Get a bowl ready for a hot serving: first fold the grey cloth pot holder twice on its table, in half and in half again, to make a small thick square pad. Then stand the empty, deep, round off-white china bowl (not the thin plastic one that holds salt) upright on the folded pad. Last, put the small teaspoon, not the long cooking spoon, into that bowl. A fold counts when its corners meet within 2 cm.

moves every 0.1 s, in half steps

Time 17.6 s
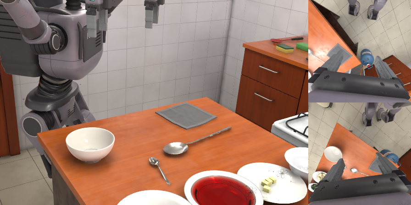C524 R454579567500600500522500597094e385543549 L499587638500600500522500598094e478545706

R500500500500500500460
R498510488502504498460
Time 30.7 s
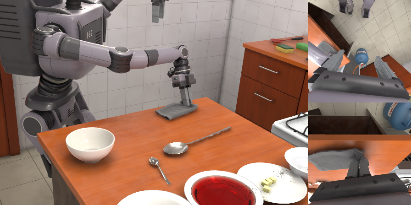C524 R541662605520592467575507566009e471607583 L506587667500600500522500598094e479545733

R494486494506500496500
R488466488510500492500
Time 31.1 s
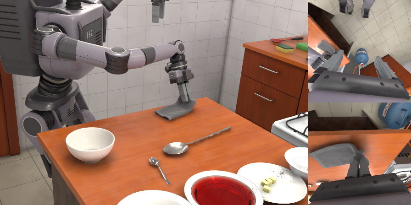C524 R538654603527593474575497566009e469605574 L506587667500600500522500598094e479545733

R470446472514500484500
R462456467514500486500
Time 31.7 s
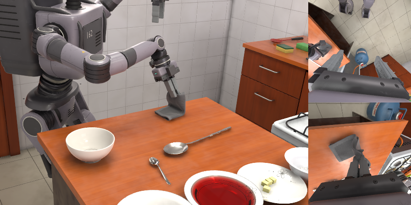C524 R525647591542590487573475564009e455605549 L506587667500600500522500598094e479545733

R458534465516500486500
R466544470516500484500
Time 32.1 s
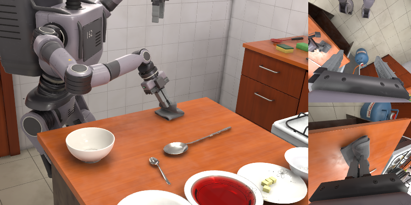C524 R518655586552585496569460560008e441611538 L506587667500600500522500598094e479545733

R494518494506500494500
R498500498
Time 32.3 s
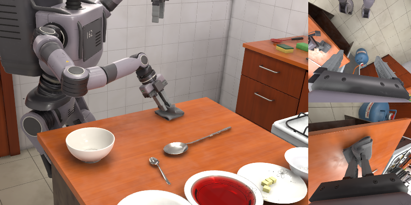C524 R518657585554584497569458559030e438613536 L506587667500600500522500598094e479545733

R500494500
hold
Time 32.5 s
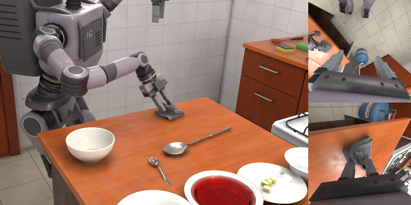C524 R518656585554584497569458559031e438612536 L506587667500600500522500598094e479545733

hold
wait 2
R486488488494500506500
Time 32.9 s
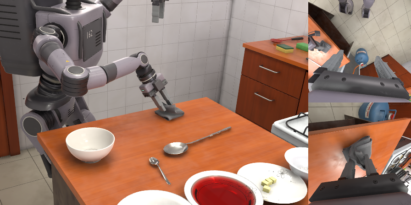C524 R518656585554584497569458559031e439612536 L506587667500600500522500598094e479545733

R474476476488500512511
R476458476480502520500
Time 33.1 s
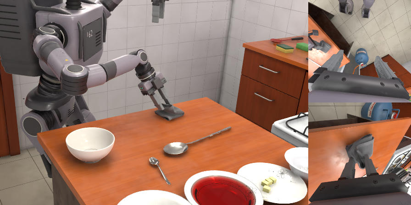C524 R515653583550586494570463561031e438610536 L506587667500600500522500598094e479545733

R486448484476504526520
R500448498478506526500
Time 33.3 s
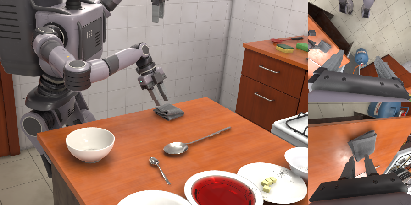C524 R513648581542590487574475563034e442606537 L506587667500600500522500598094e479545733

R506460504482506520500
R504478504490504512500
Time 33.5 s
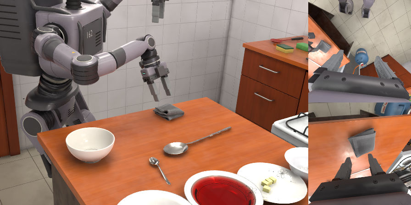C524 R514643582534592480577485562051e447603541 L506587667500600500522500598094e479545733

hold
hold
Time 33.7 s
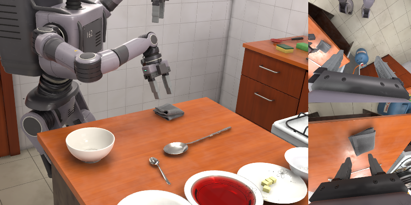C524 R514642582532592479577487562051e449602542 L506587667500600500522500598094e479545733

R500500500
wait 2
R488492480498498504500
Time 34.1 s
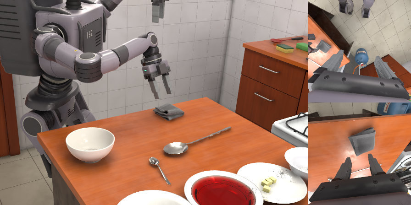C524 R514642582532592479577487562051e449602542 L506587667500600500522500598094e479545733

R471484456498498510500
R453482427498498518500
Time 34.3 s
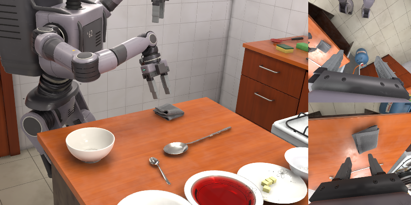C524 R511641578530593478577490563051e446601540 L506587667500600500522500598094e479545733

R439486405498496524500
R431492393498496528500
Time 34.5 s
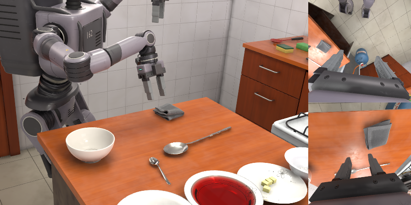C524 R505639569522595478577497564051e440600535 L506587667500600500522500598094e479545733

R426498391498496528500
R426500389496496528500
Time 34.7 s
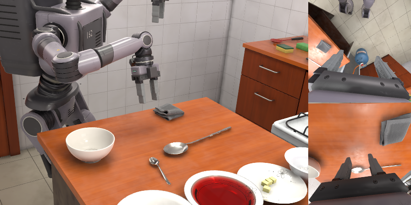C524 R497639557513597479575504565051e432599531 L506587667500600500522500598094e479545733

R426500389498496528500
R428500391498496528500
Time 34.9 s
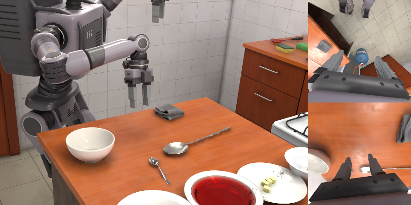C524 R489639546504598478573512567051e424598527 L506587667500600500522500598094e479545733

R428498391498496528500
R431496393498496528500
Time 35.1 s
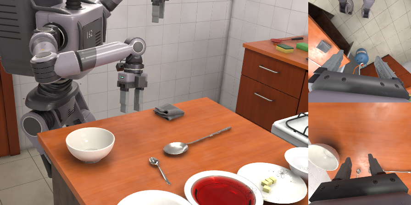C524 R481639535495598478571519568051e418598525 L506587667500600500522500598094e479545733

R433494401500496526500
R449494423500496520500
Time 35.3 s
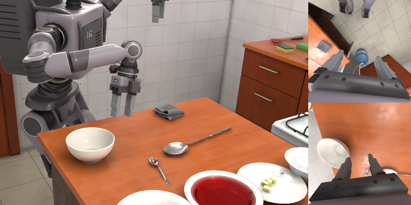C524 R474638524486597479568525569051e413598524 L506587667500600500522500598094e479545733

R465496448498498514500
R484498474
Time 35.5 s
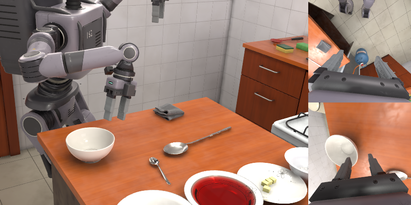C524 R470638518482596479566528570051e411597524 L506587667500600500522500598094e479545733

hold
R500500500500500500500
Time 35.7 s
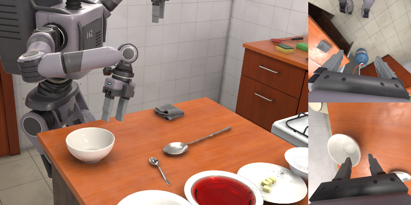C524 R469638517481596478565529570051e410597524 L506587667500600500522500598094e479545733

hold
R500502500
R494518502
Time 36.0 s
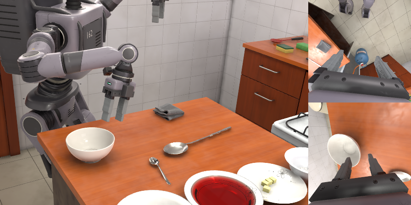C524 R469638517481596478565529570051e410597524 L506587667500600500522500598094e479545733

R486538502500500502500
R484552498
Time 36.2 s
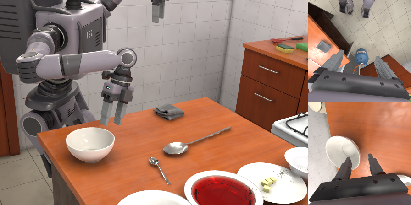C524 R467643517480596478565530570051e409598524 L506587667500600500522500598094e479545733

R486554494
R488548492
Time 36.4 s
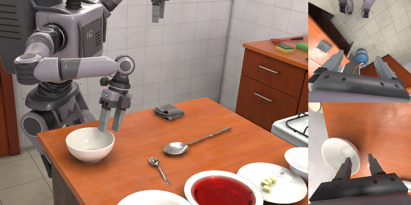C524 R466648517480596478565530570051e407599523 L506587667500600500522500598094e479545733

R492538492502500500460
R496522496502500500460
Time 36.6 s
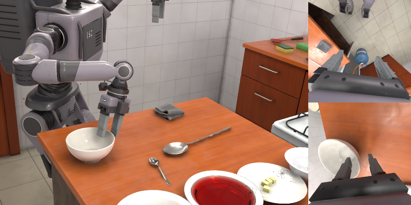C524 R465652516480596479565529570051e406600523 L506587667500600500522500598094e479545733

R500510500500500500460
R500502500
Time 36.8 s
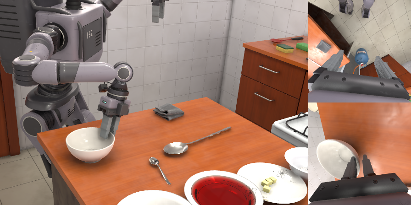C524 R465652516480596479565530570012e406600523 L506587667500600500522500598094e479545733

R500500500500500500478
hold
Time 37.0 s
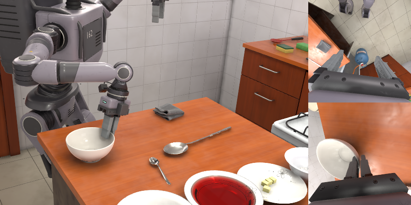C524 R465652516480596479565529570012e406600523 L506587667500600500522500598094e479545733

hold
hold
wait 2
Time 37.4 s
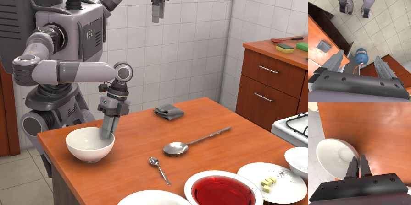C524 R465652516480596479565529570012e405600523 L506587667500600500522500598094e479545733

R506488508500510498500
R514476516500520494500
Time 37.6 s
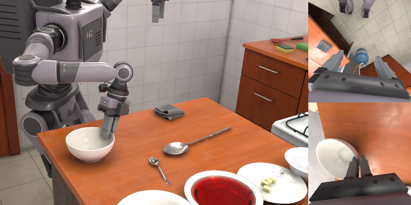C524 R466652516480596480567529569012e406600523 L506587667500600500522500598094e479545733

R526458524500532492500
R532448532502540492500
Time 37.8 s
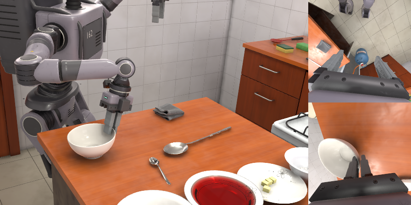C524 R468648519481596482575526561013e408600524 L506587667500600500522500598094e479545733

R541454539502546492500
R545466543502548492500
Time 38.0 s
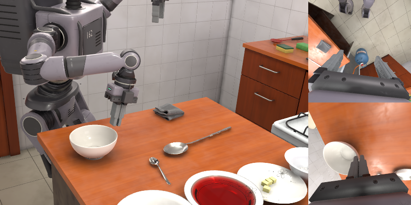C524 R472643523481597486584524548000e413599524 L506587667500600500522500598094e479545733

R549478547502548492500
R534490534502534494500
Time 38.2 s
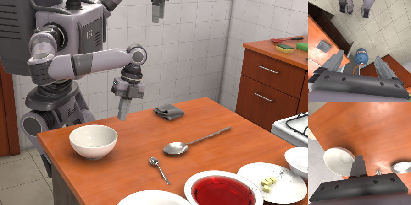C524 R477640527481598490592521533000e418599526 L506587667500600500522500598094e479545733

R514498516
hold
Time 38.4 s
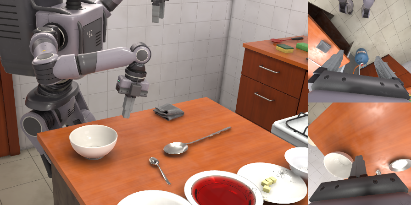C524 R479640529481598492594520527000e420599526 L506587667500600500522500598094e479545733

hold
R500500496500500500540
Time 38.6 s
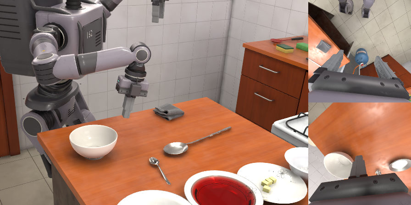C524 R479640529481598492594520527000e420599526 L506587667500600500522500598094e479545733

R498498478500506504540
R495494454500510506540e504482500 Le500500500
